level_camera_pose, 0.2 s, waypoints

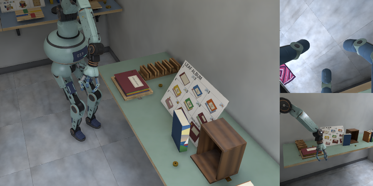R -318 1104 1493, -26 94 -23, 70 35 62, 60, tips 0 -38 147, 33 19 147, -33 19 147. Base. Camera 1198, 0 61 79, 100 0 0
R420776623474594477570535562060t500500500i500500500m500500500 B500500500

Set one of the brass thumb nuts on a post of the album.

R410776612482598487579522557060
